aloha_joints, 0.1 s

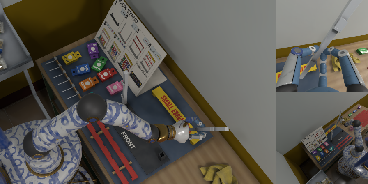R joints 24 35 -3 112 -11 -37 122, 670 -270 229, 89 -32 -33, -44 -81 -39, 9, tips 0 -17 144, 5 8 141, -6 8 141. Torso joints 584. Base. Camera 44 -609 1674, 30 38 -87, 84 -54 5
[0.420, 0.605, -0.045, 1.947, -0.189, -0.654, 2.132, 0.06, 0.000, -0.017, 0.144, 0.005, 0.008, 0.141, -0.006, 0.008, 0.141, 0.584, 0.000, 0.000, 0.000]

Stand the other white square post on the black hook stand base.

[0.419, 0.605, -0.045, 1.947, -0.188, -0.654, 2.132, 0.15, 0.000, 0.012, 0.125, -0.020, -0.012, 0.117, 0.019, -0.011, 0.117, 0.585, -0.022, 0.031, 0.002]
